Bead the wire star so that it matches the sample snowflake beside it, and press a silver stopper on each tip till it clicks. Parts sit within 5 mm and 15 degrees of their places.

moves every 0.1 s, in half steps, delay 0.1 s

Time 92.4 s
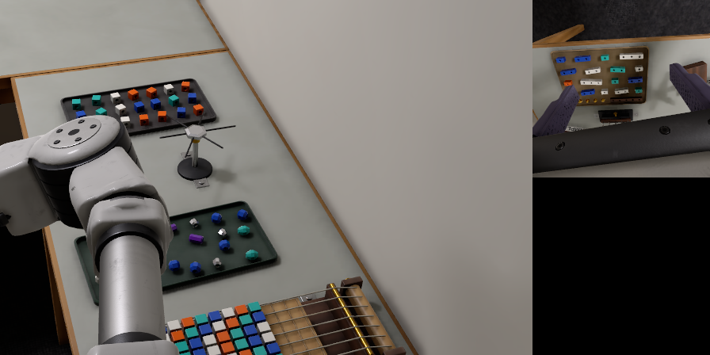C539 R486667315500600500450500586110e464625401

hold
B501502500
B502506500
B504512500
B506519500
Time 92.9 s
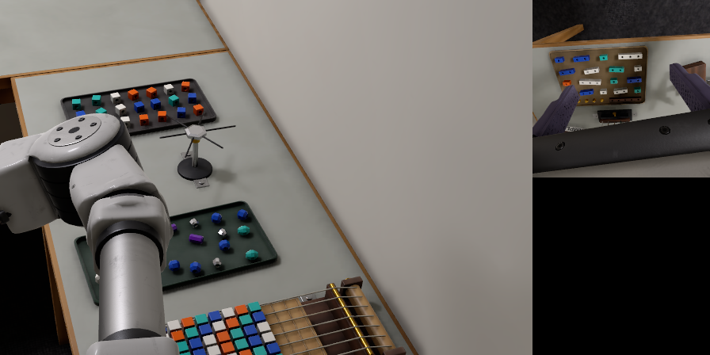C539 R486667317500600500450499586110e464625402

B509525500
B511530500
B512533500
B513536500
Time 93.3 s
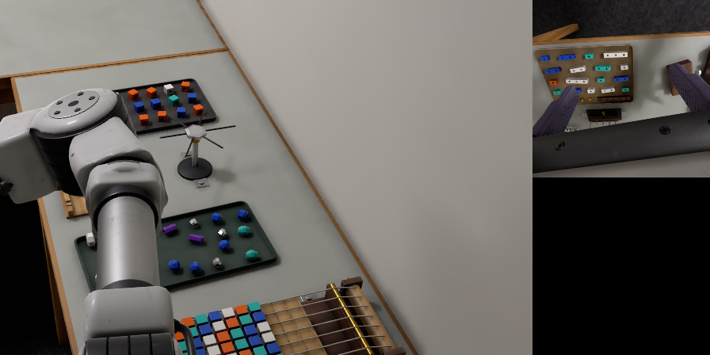C539 R484667329500600500450499586110e462625412

B513539500
B514541500
B514541500
B514540500
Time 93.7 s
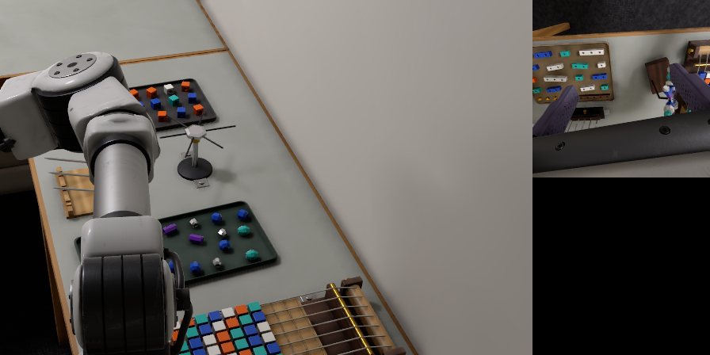C539 R480666347500600500450500586110e459625430

B514539500
B513536500
B511533500
B510529500
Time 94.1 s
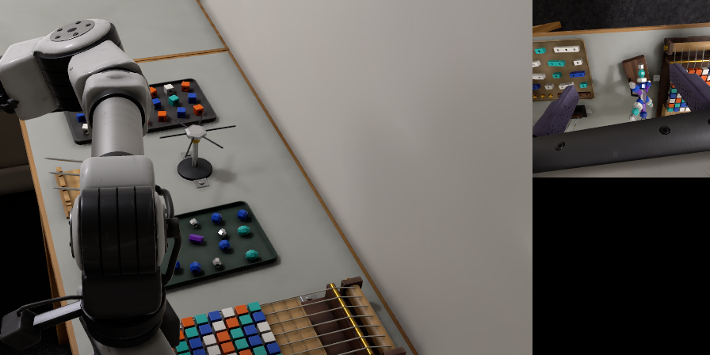C539 R477666364500600500450500586110e455625448

B509524499
B507518500
B504512500
B502506500
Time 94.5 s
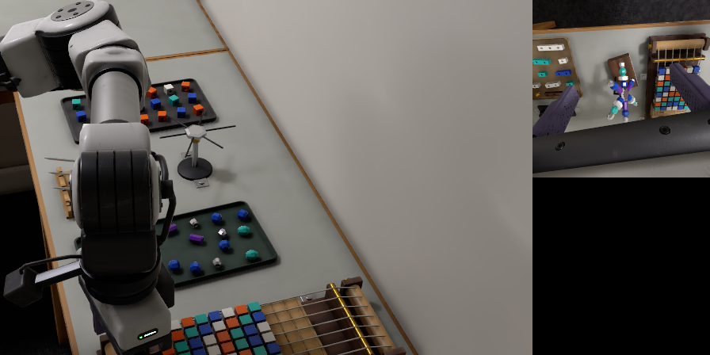C539 R475667374500600500450500586110e453625459

hold
hold
hold
hold
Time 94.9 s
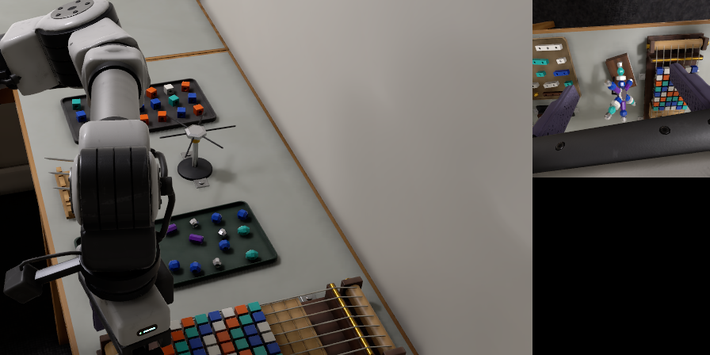C539 R475667375500600500450500586110e453625460

R500500502
R500508514
R501518530
R502532559498502500500
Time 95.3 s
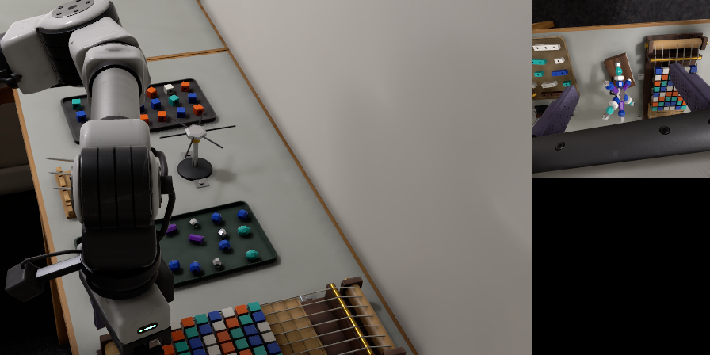C539 R475668377500600500450500586110e453626461

R503542581498504500460
R505550592500506500460
R503552593502506500460
R502552595502506500500
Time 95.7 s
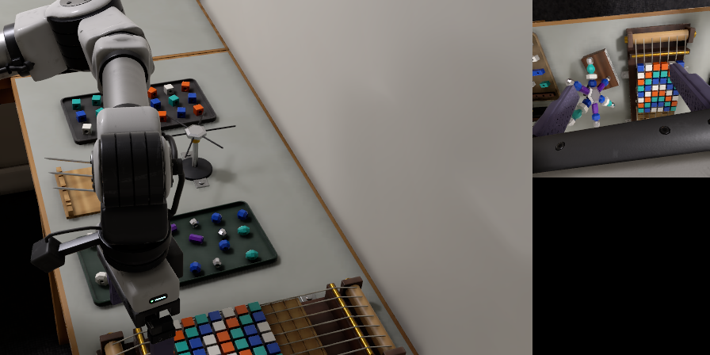C539 R476677394500600500453500588110e452631478

R504550595500506500460
R504550595500504500460
R504552595500504500460
R504552595500506500460
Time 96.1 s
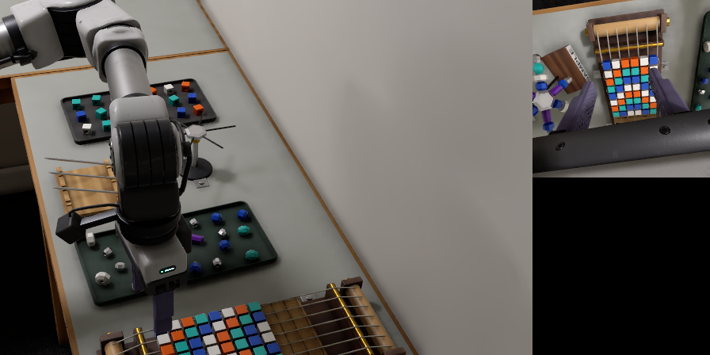C539 R477688415500600500456501590056e446637497

R504552595500506500500
R504552597502506502500
R502552595502506502500
R502550595500506500500
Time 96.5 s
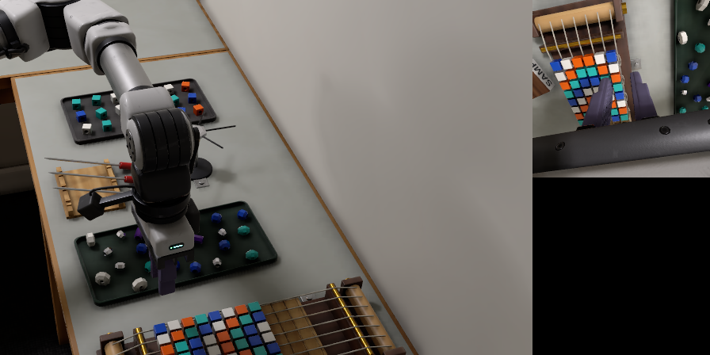C539 R478700436500600500460500592023e436645513

R504550595500506500500
R504552595500504500500
R503552593502504500500
R503550581502504500500
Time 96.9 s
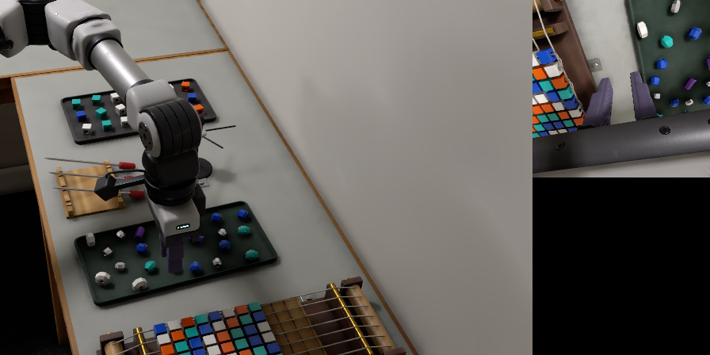C539 R479711456500600499464501593023e423651526

R503546564500504500500
R501536544
R500524524
R502512510
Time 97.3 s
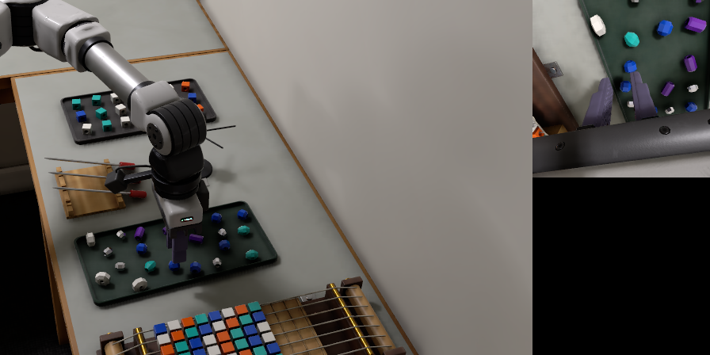C539 R479720469500600499466501594023e415655532

hold
hold
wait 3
R500498498
hold
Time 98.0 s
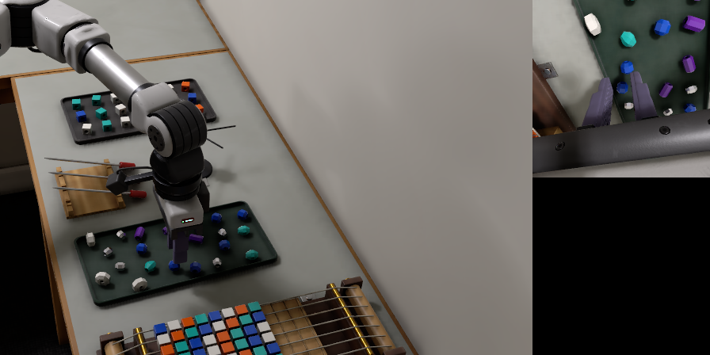C539 R479721469500600500466500594023e414656532

hold
hold
R497518509502500500500e494512503
R495534517e487524506
R496536513e490524504
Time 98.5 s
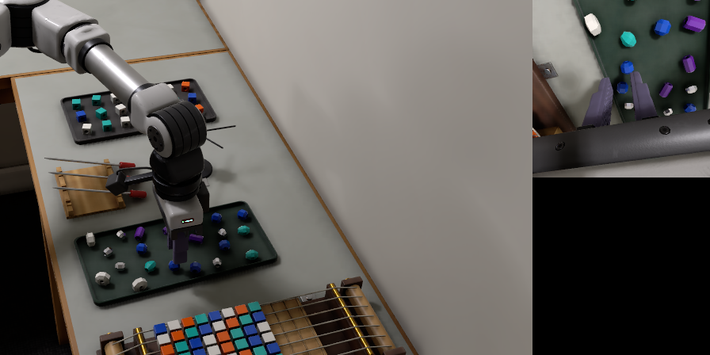C539 R479722470500600500466500594023e414657532

R499530504e494514503
R500524500
R500518500
R502520498
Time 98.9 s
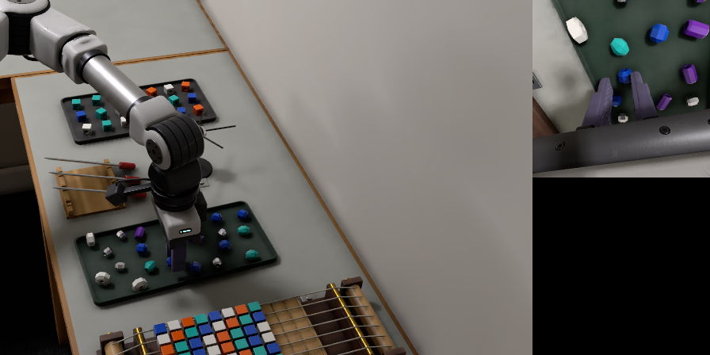C539 R478728472500600501466499594024e413660533

R501520496498500500476
hold
R500500500
hold
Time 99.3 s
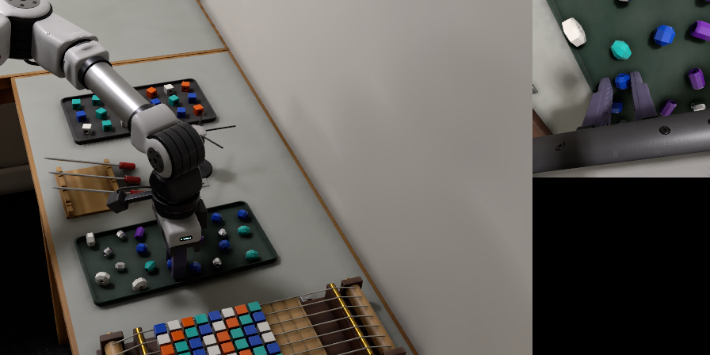C539 R479732471500600500466499594023e413662532

hold
hold
hold
hold
R500482500
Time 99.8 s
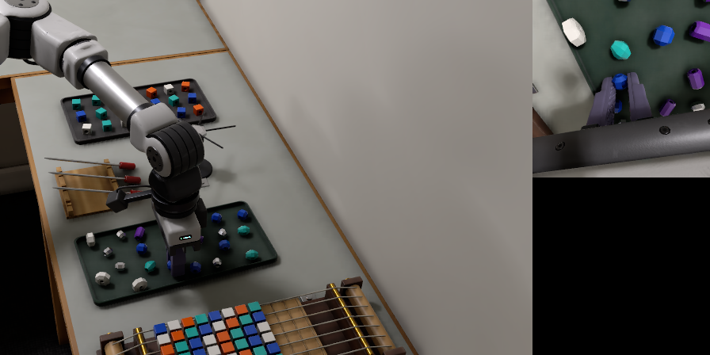C539 R478731472500600500466500594017e413662532

R500462502
R505446515
R512438535
R523442563
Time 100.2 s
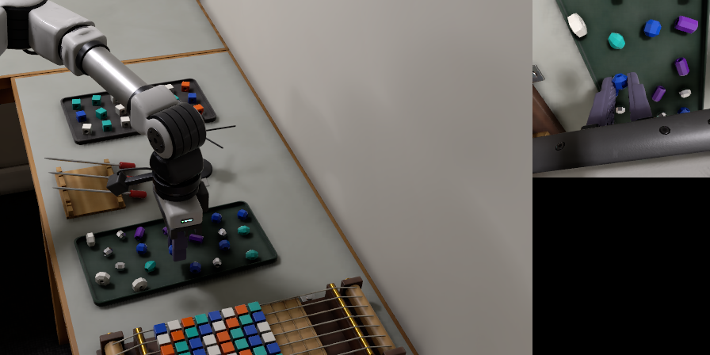C539 R479722474500600500466500594017e412658533

R530452586
R534458596
R533462600
R533464600
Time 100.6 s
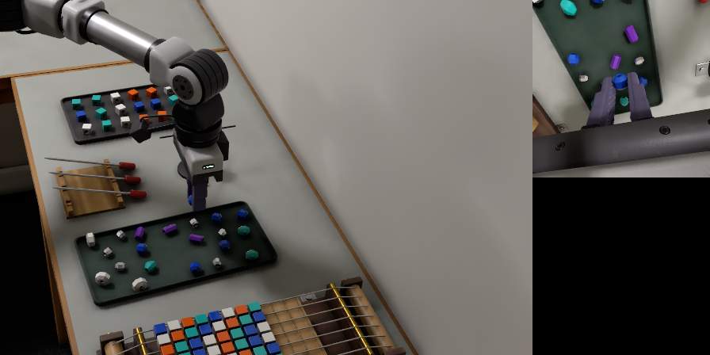C539 R486712492500600500466500594017e408652536

R535468602
R537478603
R538488605
R536494606502500498500
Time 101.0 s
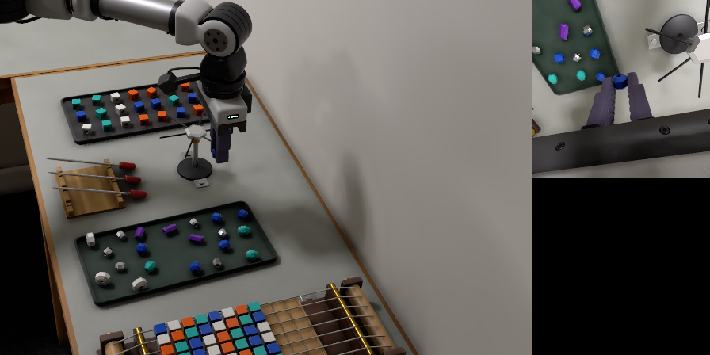C539 R494706515499600499466500594017e407648536

R535498604
R534502598
R533506588
R523520563
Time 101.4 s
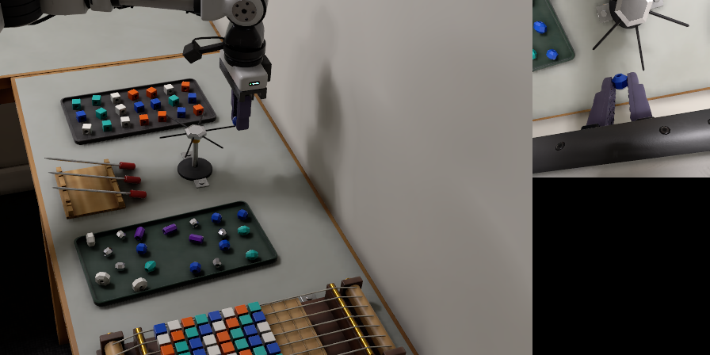C539 R502705536500600499466501594017e411649534

R514534534
R506536513
R501530504
R500518502
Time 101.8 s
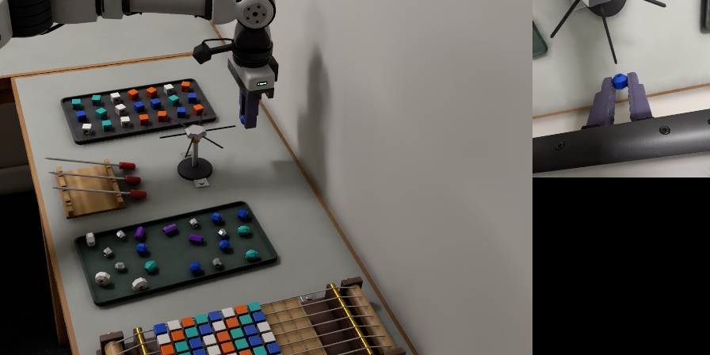C539 R505712543500600500466500594017e415651532

hold
hold
hold
R495500495500498500500
R491500493500496500500
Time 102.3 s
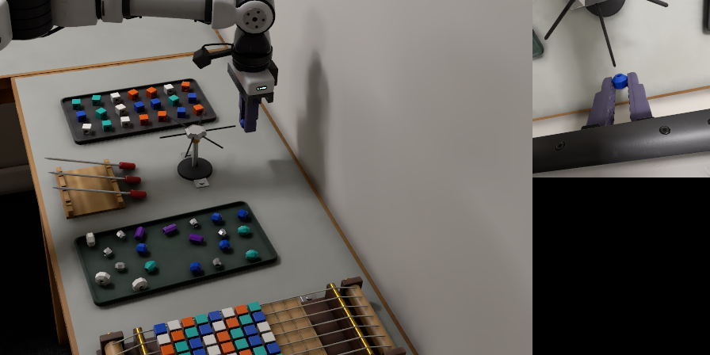C539 R505713543501600500466500594017e414653532

R491500495
R493500495
R491500495
R487500496
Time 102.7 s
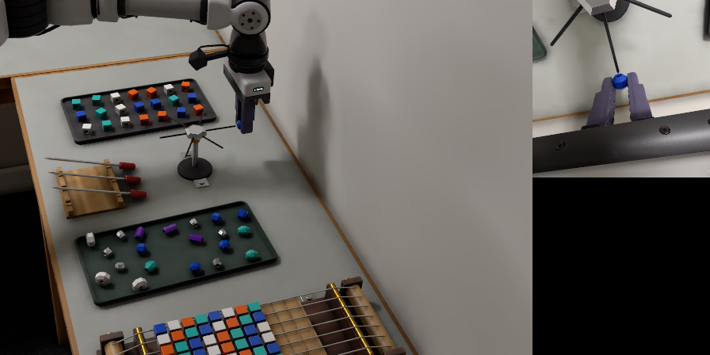C539 R503713542501600500464500593017e413653533

R479500493
R472500488
R463500486e462506518
R459500483
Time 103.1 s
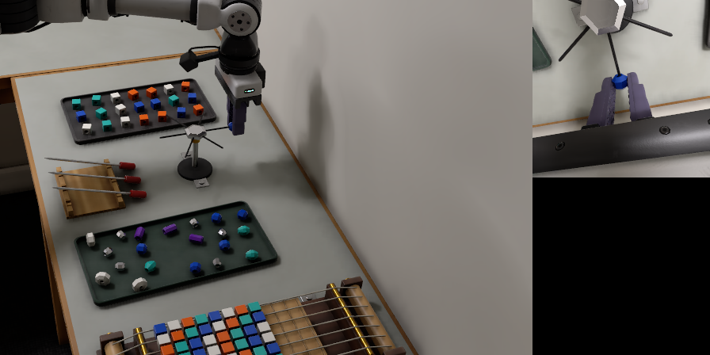C539 R499713541501600500464500593017e408652536

R461500484
R467500487500500502510
R481500493500500502505
R493500497
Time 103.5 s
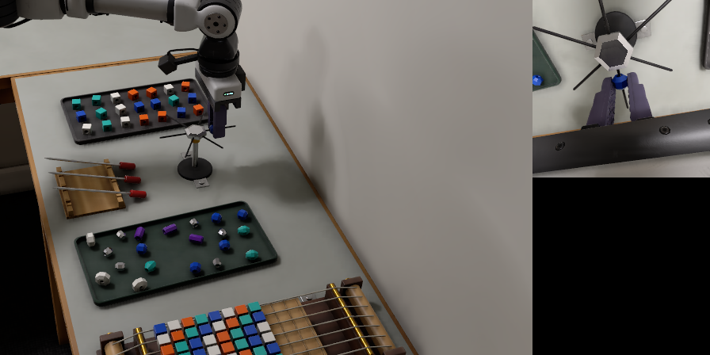C539 R490713538500600501464500593017e400653539

hold
hold
hold
hold
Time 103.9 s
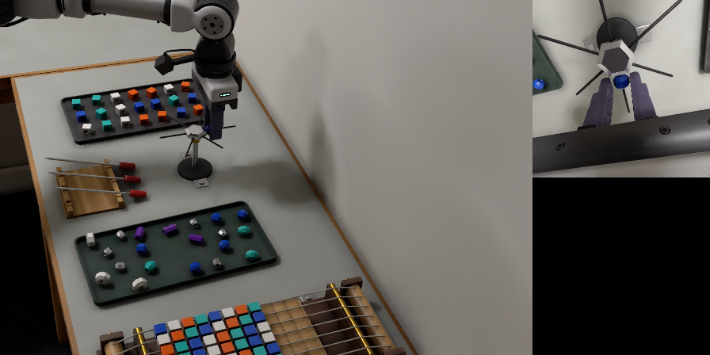C539 R489713537500600501464499593022e399653539

hold
R500484500
R498468498498500498500
R490462487
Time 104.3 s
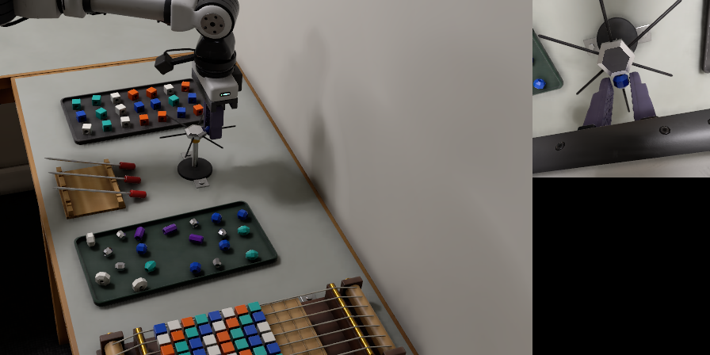C539 R490711537500600500464500593022e399651540

R477468473500500500506
R461480450
R444494430500502500500
R434500418
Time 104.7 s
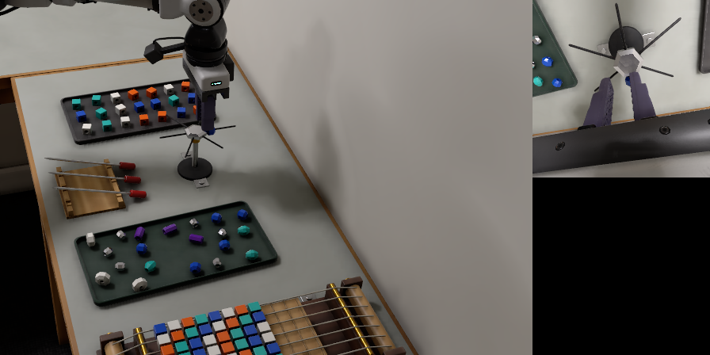C539 R484705531501600500464500593022e394649541

R431504414
R431510414
R433518414498502502500e465514508
R433530416
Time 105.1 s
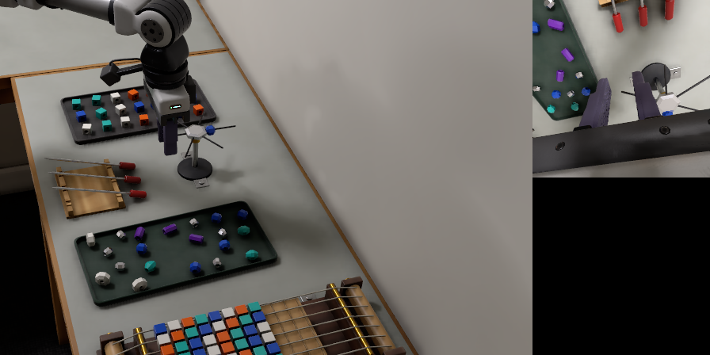C539 R470706514501600501465500594028e384648543

R436540419
R436546421498502500500
R439546425
R446546434
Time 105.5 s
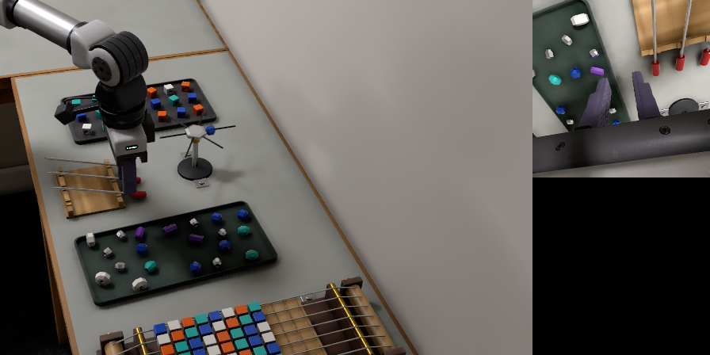C539 R455714496501600500467500594028e379652545

R456542444
R471534462
R485524480
R494514491
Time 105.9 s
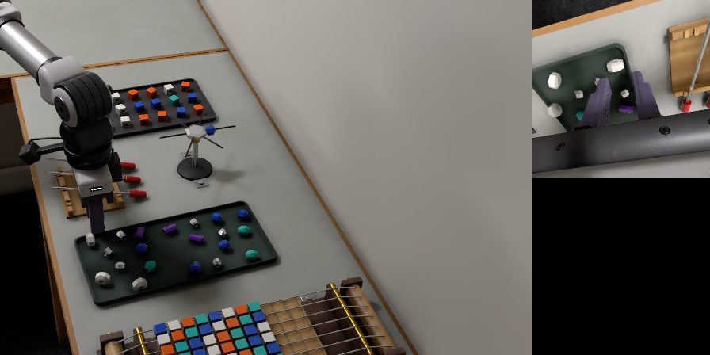C539 R445723484501600500467500594028e378657544

R500504498500502500500
R500500500
hold
hold
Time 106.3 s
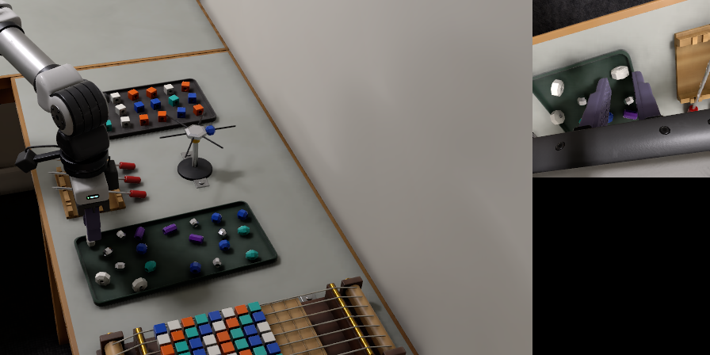C539 R445725483501600500468500595028e378658544

hold
hold
hold
hold
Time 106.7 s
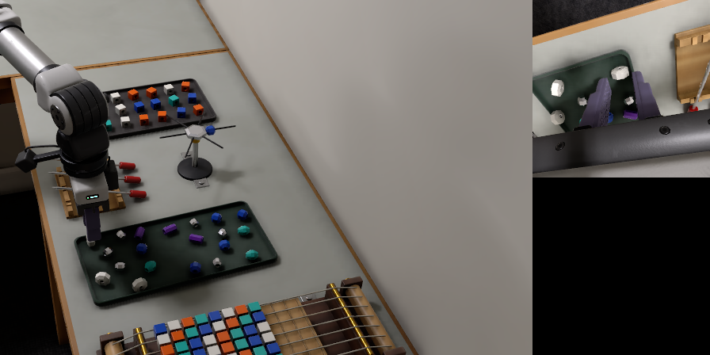C539 R445725483501600500468500595028e378657544

hold
hold
hold
hold
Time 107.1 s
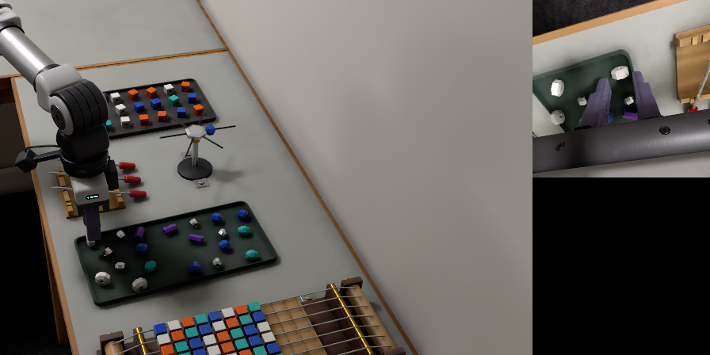C539 R445725483501600500468500595028e378657544

hold
hold
hold
R500510500500498502500
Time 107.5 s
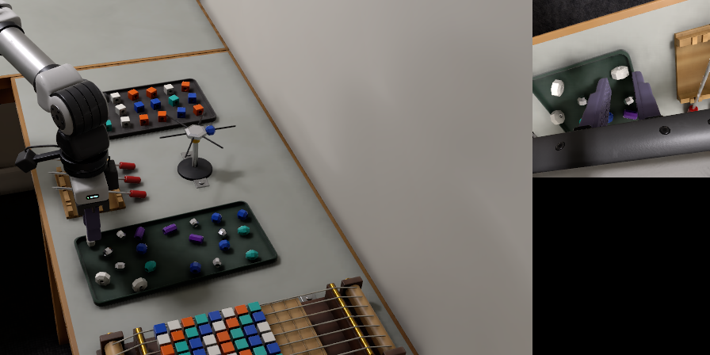C539 R445725483501600500468500595028e378657544

R500520500
R502522500
R500516500
R500510500
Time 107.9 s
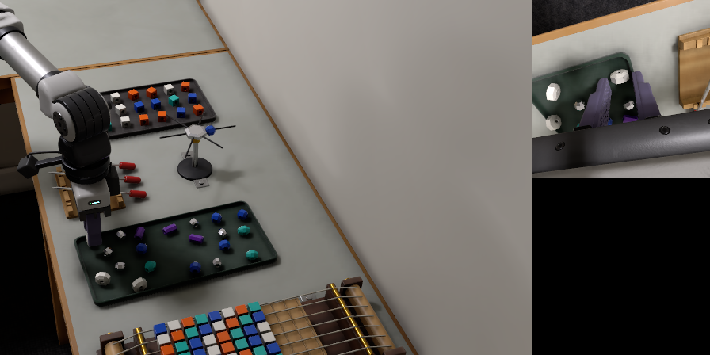C539 R445728483500600500467500594028e379659544

R500506500
hold
hold
R500500500500500500473
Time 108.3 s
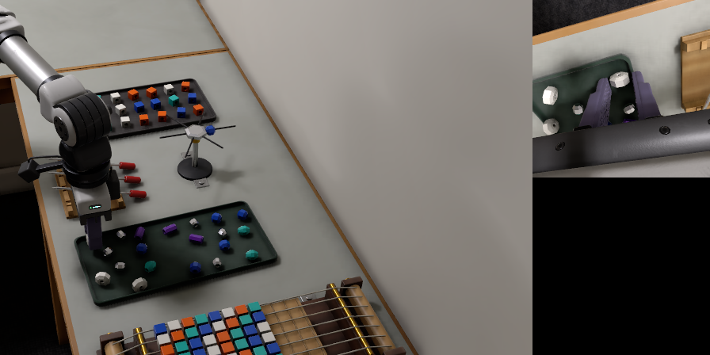C539 R445729483500600500467500594028e379660544

hold
R500502500
hold
hold
hold
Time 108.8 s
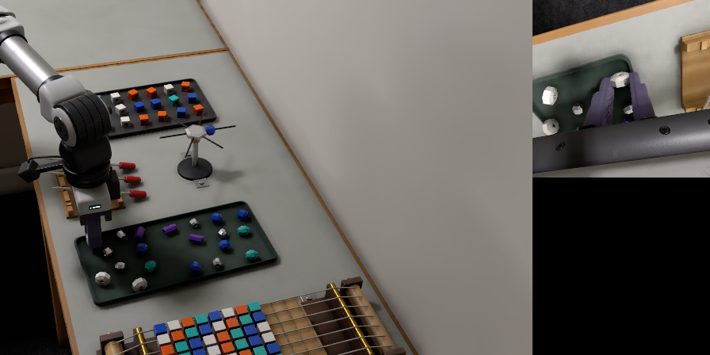C539 R445730483500600500467500594020e379660544

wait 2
R500484500
R502468502
R512450514
R527440530
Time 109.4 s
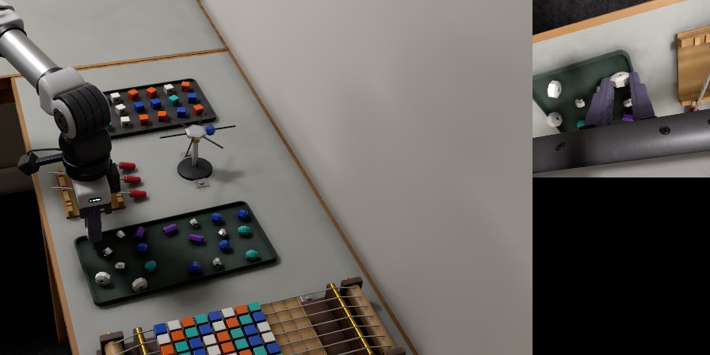C539 R445725484500600500467500594020e379658544

R547444549e504474501
R561452565e512482500
R566456570
R566458570
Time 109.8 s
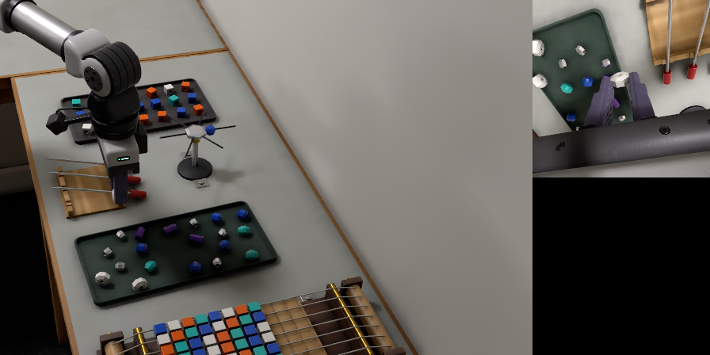C539 R456713495500600500467500594020e380652544

R569462572
R571468573
R571480575
R571490575
